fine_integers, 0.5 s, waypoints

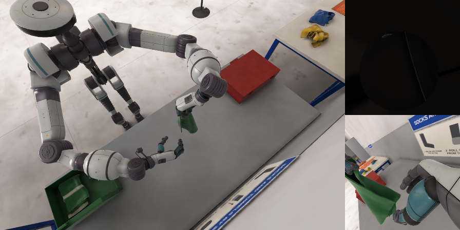R 780 140 1081, -53 71 -47, 80 60 -1, 59, tips 21 18 153, 30 97 155, 6 97 155. L 731 276 1206, 2 3 -100, 43 90 4, 0, tips 19 -47 154, 30 -63 155, 6 -61 154. Base. Camera 1030 34 1988, -38 20 -90, 59 80 -7
77959,14036,108109,-9520,-18779,-5584,5884,2147,1823,15326,2984,9748,15463,590,9746,15453,73062,27621,120591,6934,30465,605,0,1928,-4743,15367,2972,-6255,15487,587,-6130,15371,0,0,0

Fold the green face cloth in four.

79297,15942,108581,-8745,-18347,-5693,5914,2145,1834,15328,2988,9752,15460,591,9741,15458,72147,28891,120520,8221,30188,604,0,2489,-8202,13903,2838,-3912,14438,669,-5255,14926,3,11,0
